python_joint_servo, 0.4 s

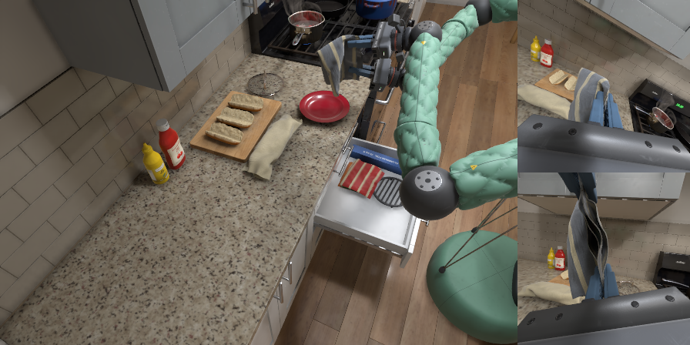R joints 60 31 -88 109 -41 -66 79, 831 39 680, 96 23 17, 17 -93 33, 4. L joints 65 37 -72 120 -2 -85 90, 834 78 795, 97 7 -23, 12 -97 22, 4. Torso joints 869. Base. Camera 567 1069 1366, 37 -53 -76, -87 -49 -8
right.servo_j([1.054, 0.544, -1.531, 1.906, -0.720, -1.152, 1.386])
right.gripper.move(0.004)
left.servo_j([1.136, 0.642, -1.263, 2.097, -0.042, -1.491, 1.574])
left.gripper.move(0.004)
torso.move(0.869)
base.move(0.000, 0.000, 0.000)

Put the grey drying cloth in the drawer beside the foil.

right.servo_j([1.124, 0.603, -1.596, 1.947, -0.641, -1.133, 1.191])
right.gripper.move(0.000)
left.servo_j([1.082, 0.648, -1.209, 2.105, -0.021, -1.442, 1.708])
left.gripper.move(0.000)
